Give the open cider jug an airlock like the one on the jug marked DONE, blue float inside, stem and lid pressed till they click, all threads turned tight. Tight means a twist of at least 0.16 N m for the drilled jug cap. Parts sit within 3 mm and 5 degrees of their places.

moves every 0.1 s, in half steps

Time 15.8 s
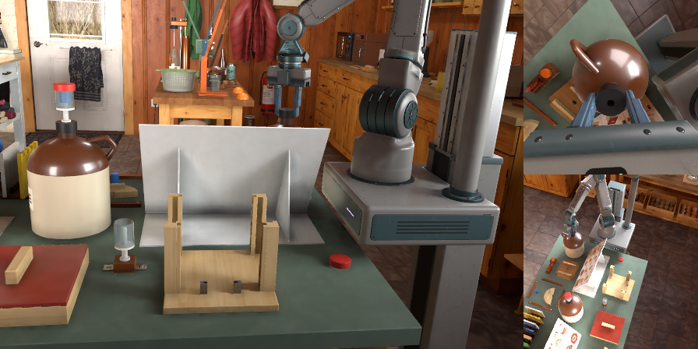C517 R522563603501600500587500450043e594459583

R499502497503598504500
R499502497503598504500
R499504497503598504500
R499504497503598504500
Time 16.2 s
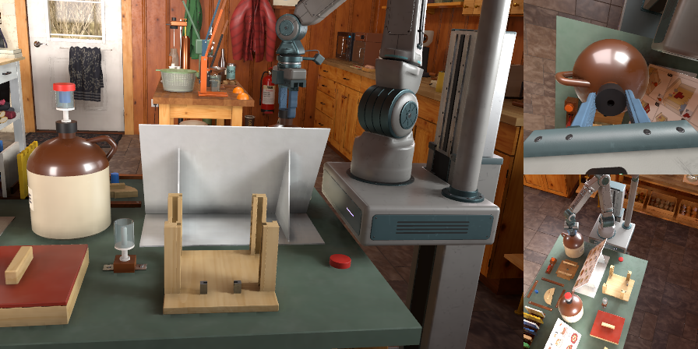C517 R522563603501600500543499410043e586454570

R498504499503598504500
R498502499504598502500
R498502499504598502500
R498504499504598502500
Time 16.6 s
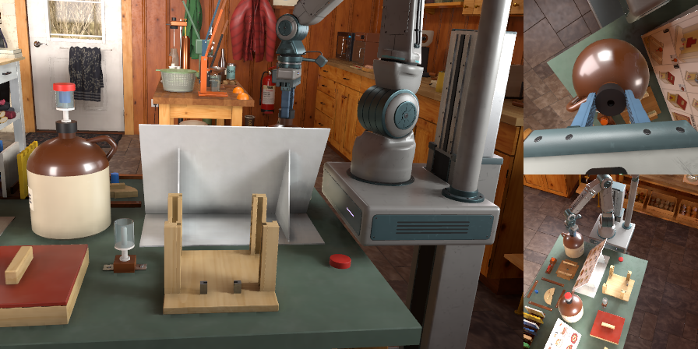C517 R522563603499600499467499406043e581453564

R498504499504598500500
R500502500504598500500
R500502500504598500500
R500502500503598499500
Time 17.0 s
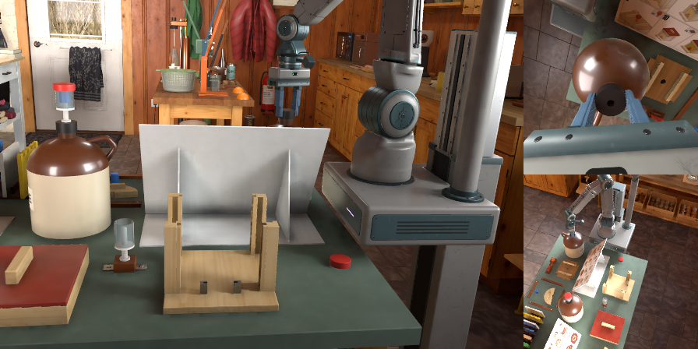C517 R521563603499600500414499449043e580453562

R500502500503598499500
R500504500503598499500
R500502500503598499500
R500502500502598501500
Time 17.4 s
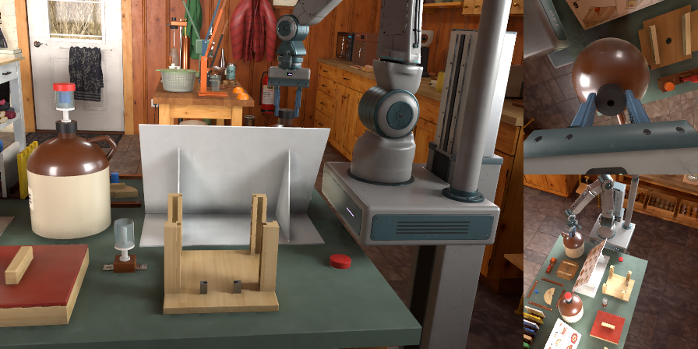C517 R521563603499600500400499508043e579453560

R500502500502598501500
R500502500502598501500
R501502498502598501500
R503502499502598501500
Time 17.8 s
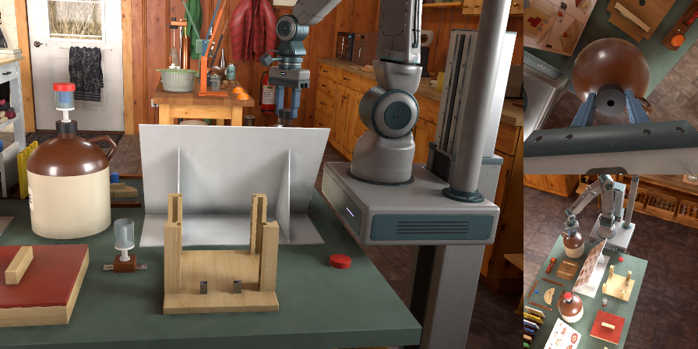C517 R521563603499600500435499576043e578453560

R503502499502598501500
R503502499502598501500
R503502499502598501500
R503502499502598501500
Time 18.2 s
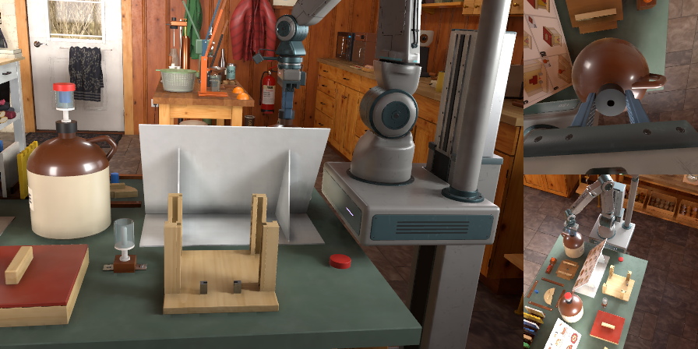C517 R521563603499600500499500600043e578453559

R503502499502578501500
R503502499502540501500
R501502498502512501500
hold
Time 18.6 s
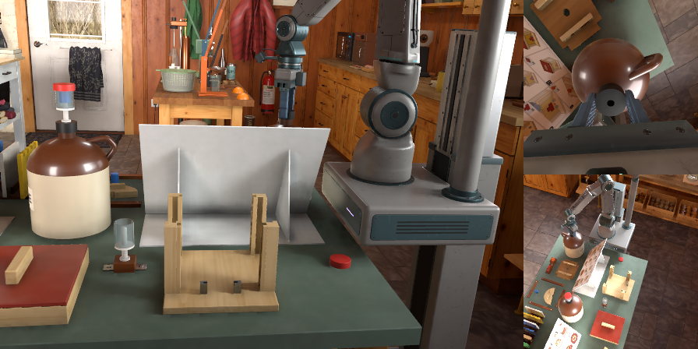C517 R521563603499600500534500594043e577453559

hold
R500500500500500500500
hold
hold
hold
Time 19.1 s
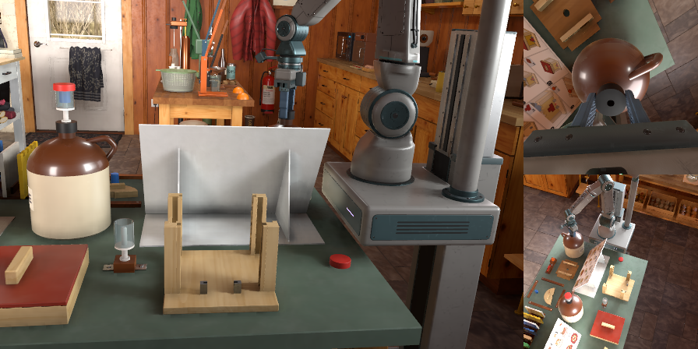C517 R521563603499600500535501594043e577453559

R500500500500500500500
hold
hold
hold
R500500500500500500514
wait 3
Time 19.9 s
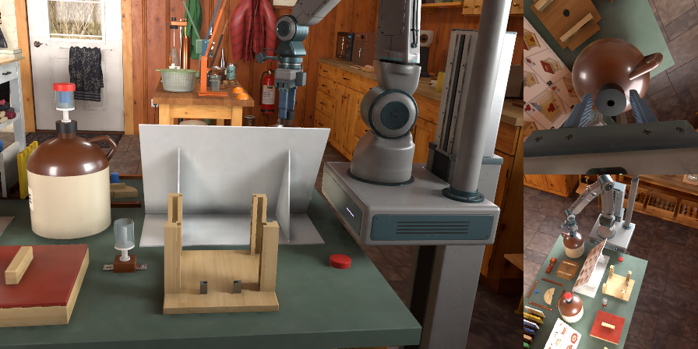C517 R521563603499600500535501594057e577453559

R500500500502488501500
R501500498503448499500
R501502498501408498500
R501502498501388498500
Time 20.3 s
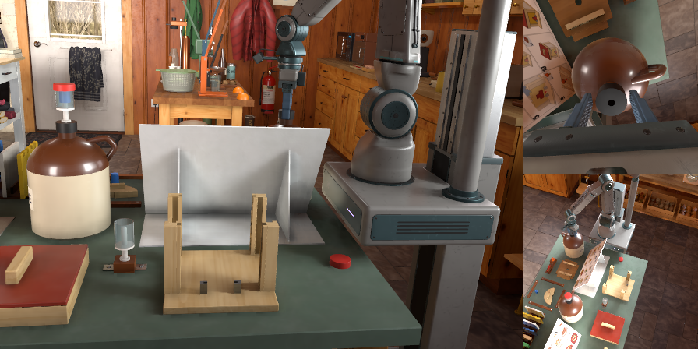C517 R521563603499600501502499600057e577453559

R500502500500384500500
R502500501498382499500
R500500500499382497500
R500500500501384498500
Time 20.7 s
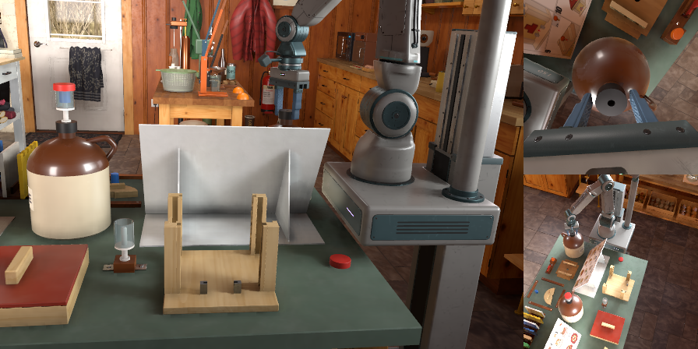C517 R521563603499600501427499569057e577453559

R500500500500384500500
R500498500498384499500
R500500500499384497500
R500500500501384498500
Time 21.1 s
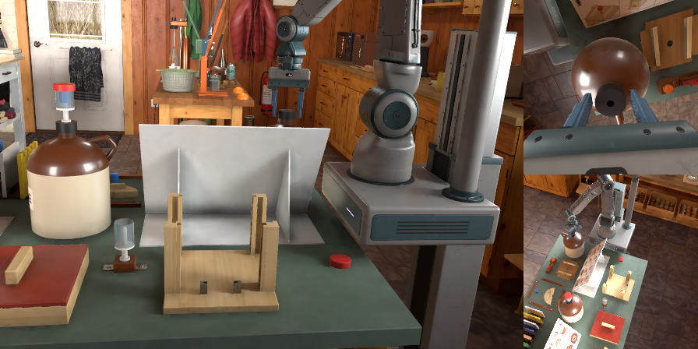C517 R521563603499600501400499493057e578453560

R500500500500382500500
R500500500498382499500e507500508
R500500500499384497500
R500500500501384498500
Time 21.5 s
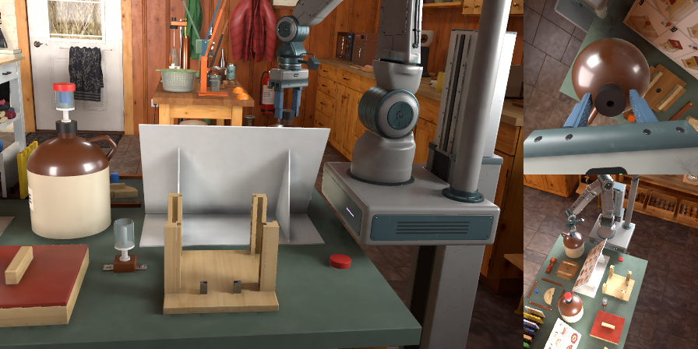C517 R521563603499600501438500421057e579453561

R500500500501384498500
R500500500501384498500
R499498502499384497500
R500498500498384499500e512502513
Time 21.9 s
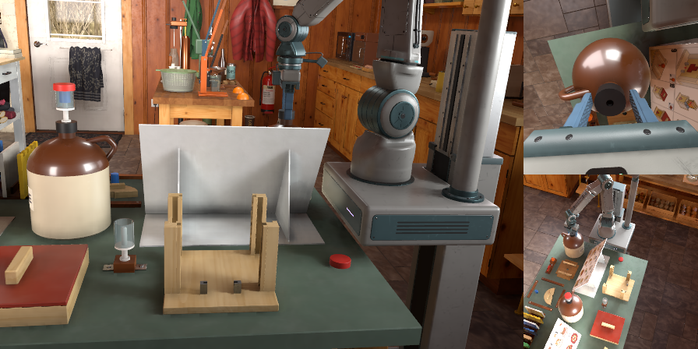C517 R521563603499600501516501401057e580453562

R500500500500382500500
R500500500500382500500
R500500500501384498500
R498500499501384498500e522504531
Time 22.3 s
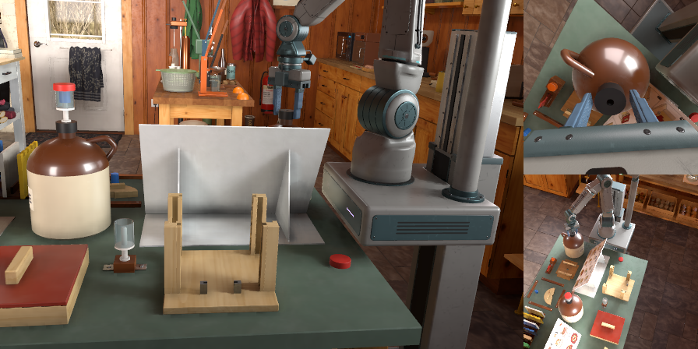C517 R521563603499600501584501446057e583454565

R500500500501384498500
R502498501501384498500
R500498500501384498500
R500500500501384498500
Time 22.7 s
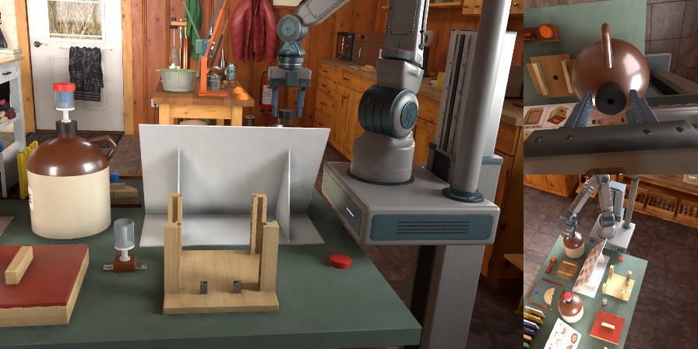C517 R521563603499600501597500525057e590456576

R499500502499384497500
R499500502499384497500
R499500502500394500500
R500500500500436500500
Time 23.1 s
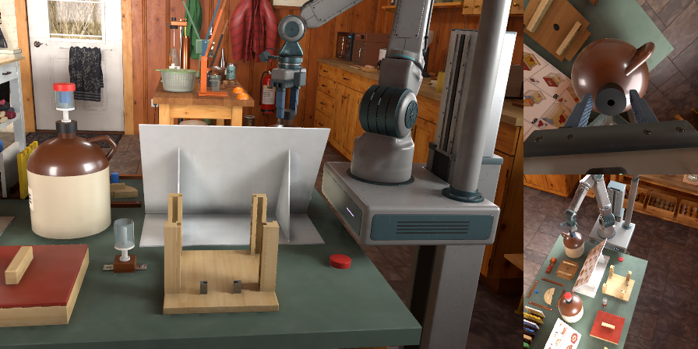C517 R521563603499600501548500588057e599464593

R500498500500476500500
hold
R500500500
R500500500500502500460
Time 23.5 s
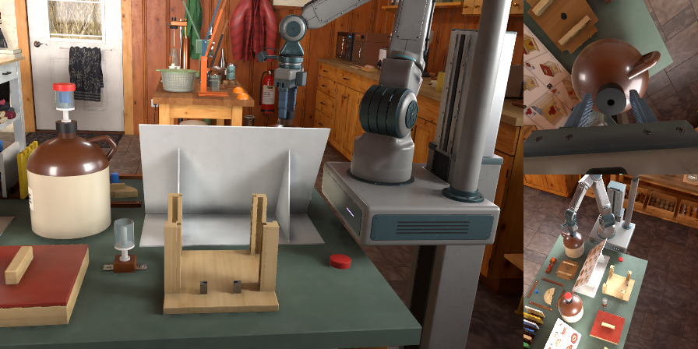C517 R521563603499600501538500592057e601466596

R499500497500502500460
R500500500500500500460
R500500500500500500490
R500502500500500500490
R500502500500500500490
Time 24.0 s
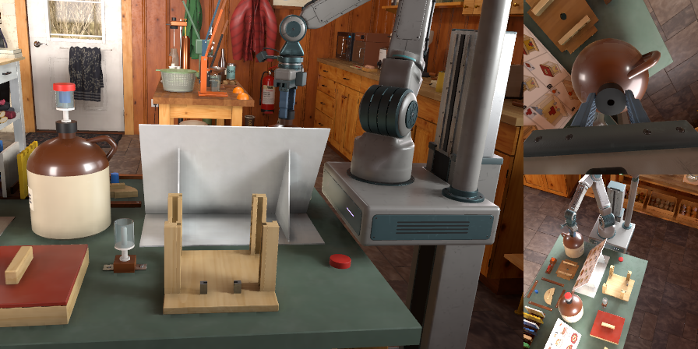C517 R521563603499600501539500592044e600465596

hold
hold
R500504500500510500500
R500502500500544500500
R501502498500578500500
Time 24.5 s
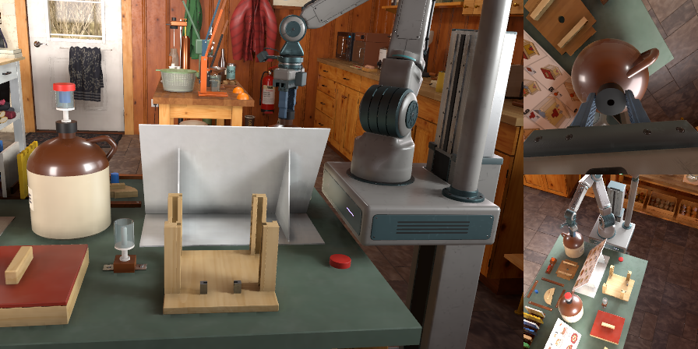C517 R521563603499600501549500587044e599464593

R501502498500596500500
R501504498499598502500
R501502498501598503500
R501502498501600503500
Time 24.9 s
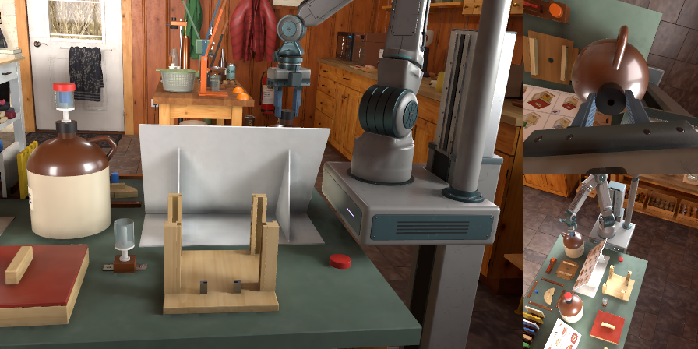C517 R521563603500600501593500536044e592457579

R501502498501600503500
R501504498501600503500
R499502497501598503500
R499502497501598503500
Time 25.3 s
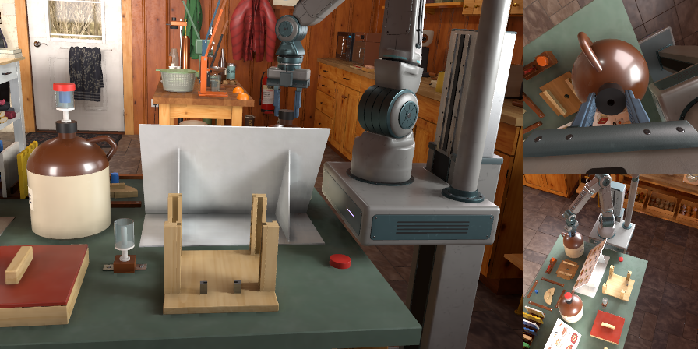C517 R521563603500600500595500467043e583454567

R499504497503600504500
R499502497503600504500
R499502497503600504500
R499502497503598504500
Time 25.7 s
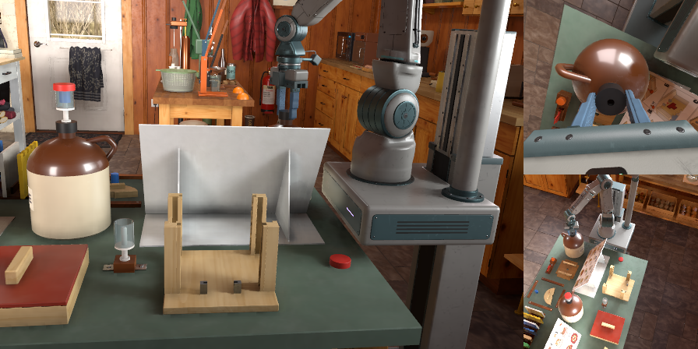C517 R521563603501600500551500414043e580453562

R501502498503598504500
R501502498503600504500
R500502500504600502500
R500504500504600502500
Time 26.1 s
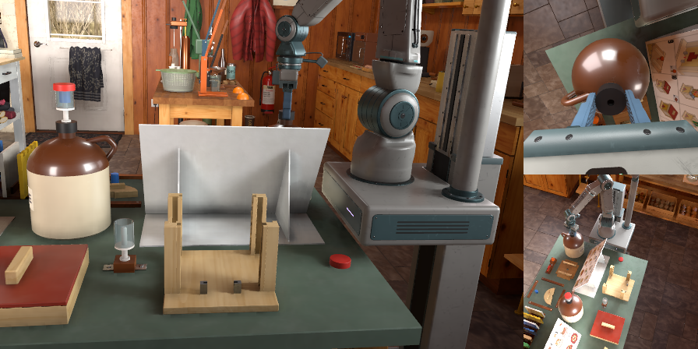C517 R521563603499600499483499401043e579453561

R501504498504598500500
R501502498504598500500
R501502498503598499500
R501502498503600499500
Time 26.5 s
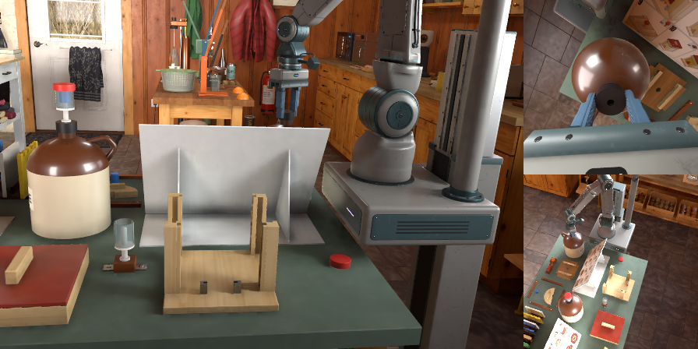C517 R521563603499600500430499429043e578453560

R501504498503600499500
R501504498503598499500
R501502498503598499500
R501502498500600500500
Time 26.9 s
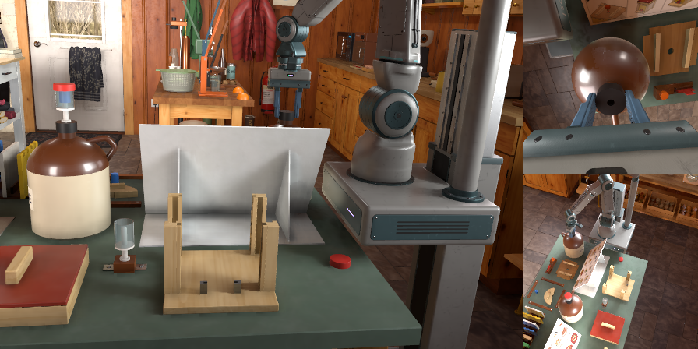C517 R521564603499600501400499491043e578453560

R501502498500600500500
R501502498500598500500
R501502498500598500500
R501502498502598501500
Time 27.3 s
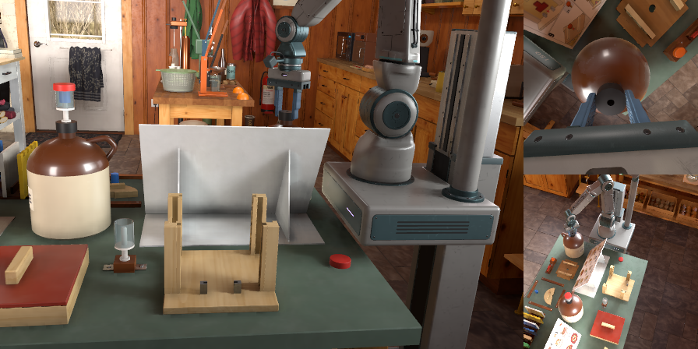C517 R521564603499600501423499564043e577453559

R501502498502600501500
R501502498502600501500
R501502498502600501500
R501502498502598501500
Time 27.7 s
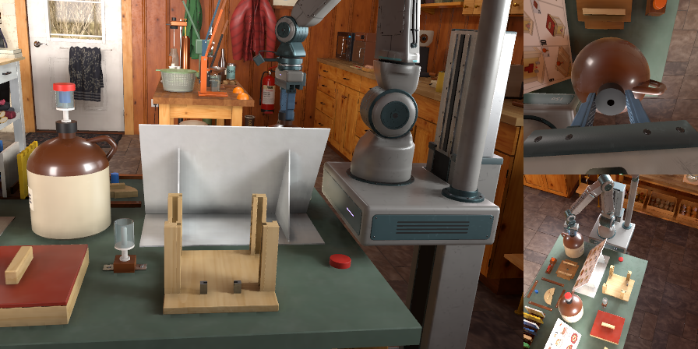C517 R521564603499600500484500599043e577453559

R501502498502586501500
R501502498502568501500
R501502498502544501500
hold
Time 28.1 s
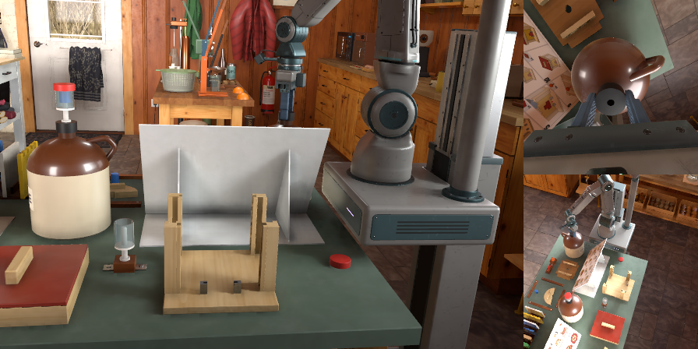C517 R521564603499600500531500595043e576453559

hold
R500500500500500500519
hold
hold
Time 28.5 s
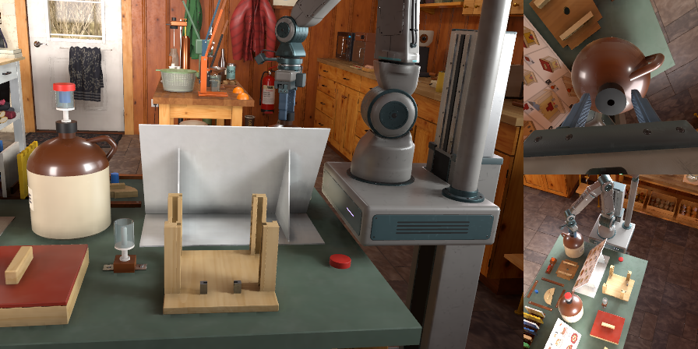C517 R521564603500600500533500594062e576453559

hold
hold
R500486500502498501500
R501462498502494501500
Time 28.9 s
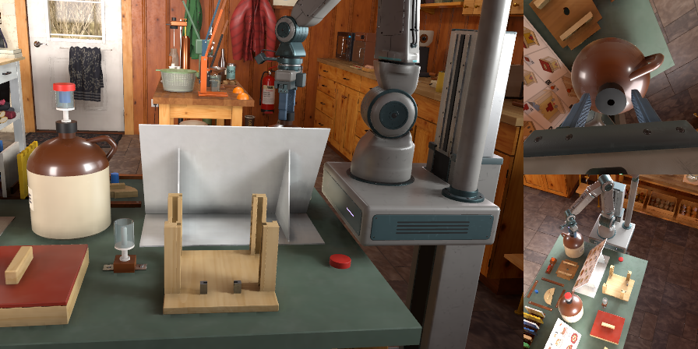C517 R521563603499600500533500595062e577453559

R498430495502486501500
R492404489500478500500
R478398469501466498500
R460406442499456497500
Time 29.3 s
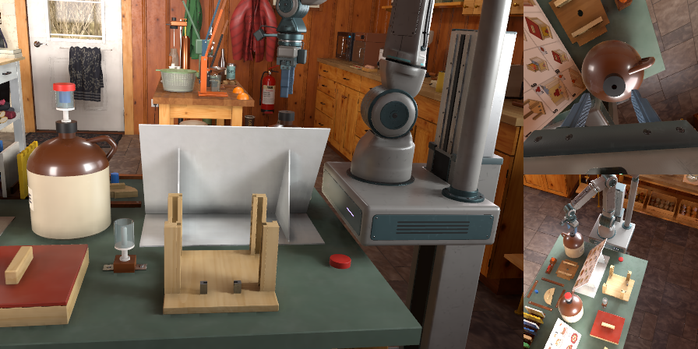C517 R520546600499600501518499598062e590453558

R442428416499450497500
R429452401498448499500
R425476392498446499500
R424490389498446499500
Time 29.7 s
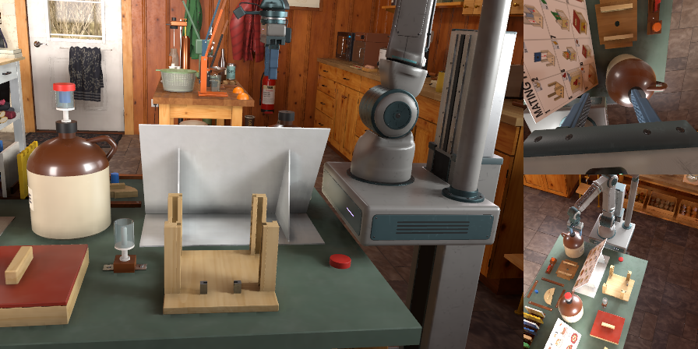C517 R507534581499600501482499598062e588453558

R422498389500446500500
R422502389499446502500
R422502389497446501500
R424502389498448499500
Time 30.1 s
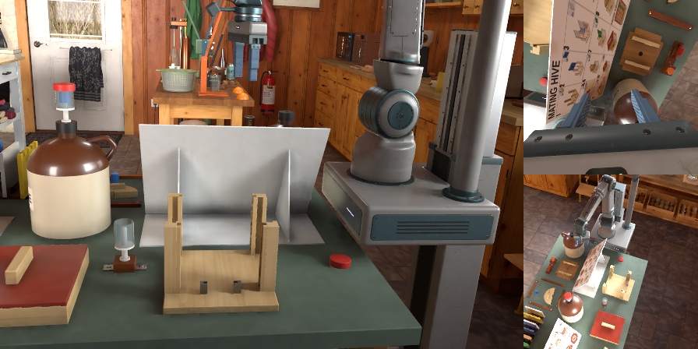C517 R491534559499600501446499584062e576453555

R422502389498448499500
R422502389500446500500
R423502391499446502500
R424502389497446501500
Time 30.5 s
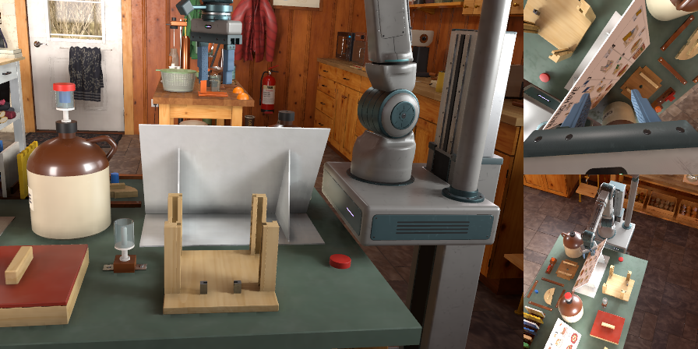C517 R475534536499600501418499558062e560455547

R424502389498448499500
R421502390500448500500
R423506391499448502500
R425508392497446501500e419546443
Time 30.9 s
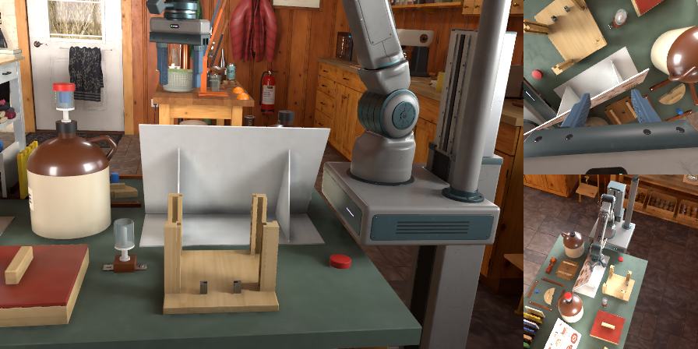C517 R459534513499600501403499524062e542461538

R427518393497446501500
R427536396500446500500
R434562408500448500500
R444588424499448502500
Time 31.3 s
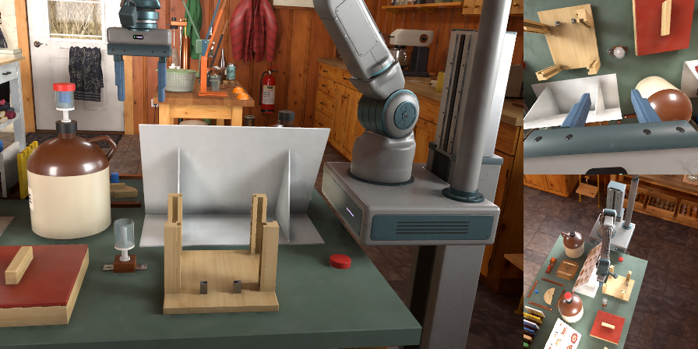C517 R445541492500600501401500485062e525474526

R460610446499448502500
R477622466499446502500
R488628485497448501500
R494626495497450501500
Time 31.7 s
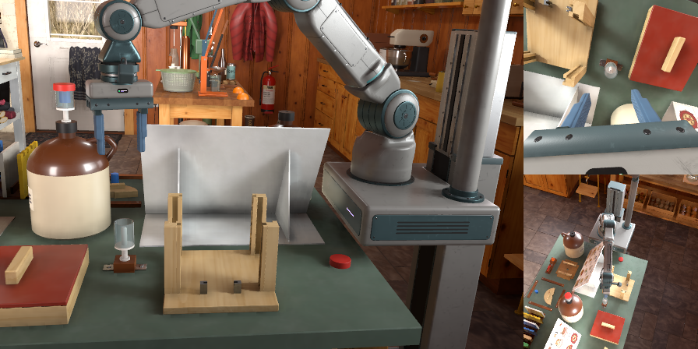C517 R439562483499600500411499453062e515485521

R497612501500454500500
R500594500500462500500
R500572500499472502500
R502552501499482502500
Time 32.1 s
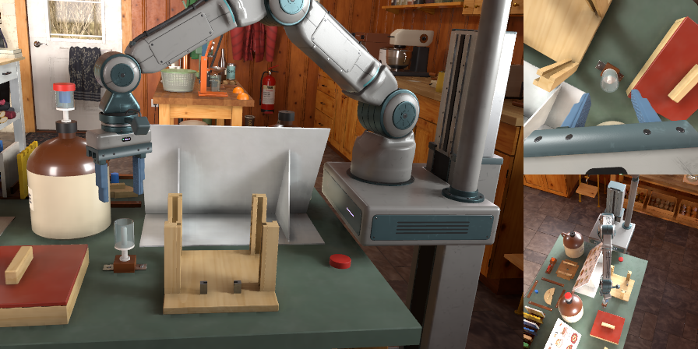C517 R438585483499600500431499428062e510491520

R501530503500490500500
hold
hold
R500498500
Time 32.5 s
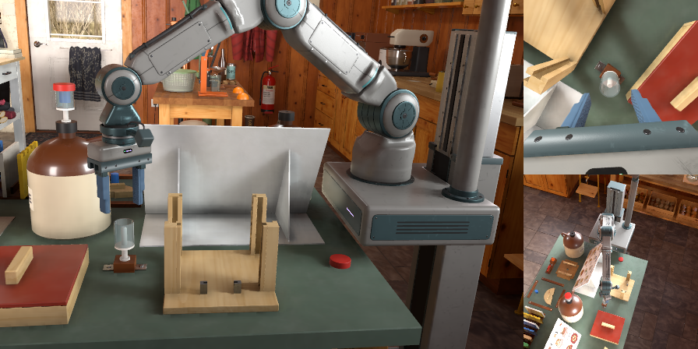C517 R438589483499600500434499425062e508493520

hold
R502512501
R506530501
R506548501
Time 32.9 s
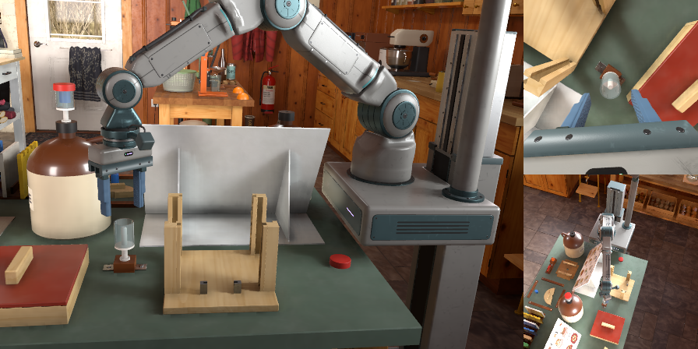C517 R439592483499600500434499425062e508493520

R503558499
R500554500
R500542500
R500524500
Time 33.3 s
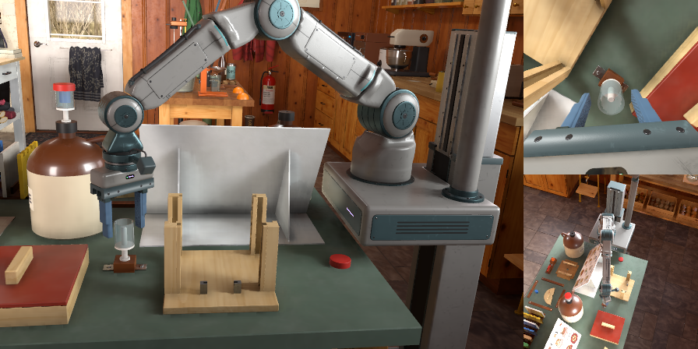C517 R439602483499600500434499425062e505498518

hold
R500502500
hold
R500500500500500500460
